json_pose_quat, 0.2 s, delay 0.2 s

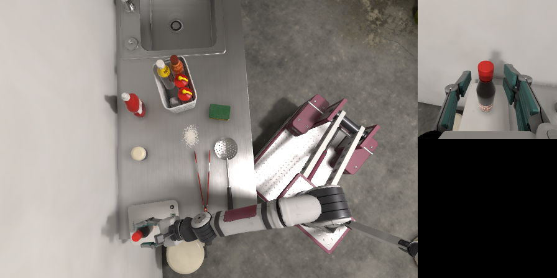R 813 -490 241, 73 -51 -46, -58 -82 0, 58. Camera 497 -463 1128, -9 -9 -99, -66 75 -1
{"arm": {"position": [0.813, -0.490, 0.241], "rotation": [0.159, 0.814, -0.257, 0.496], "gripper": 0.058}}

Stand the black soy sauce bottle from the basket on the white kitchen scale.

{"arm": {"position": [0.762, -0.452, 0.271], "rotation": [0.160, 0.813, -0.257, 0.496], "gripper": 0.074}}
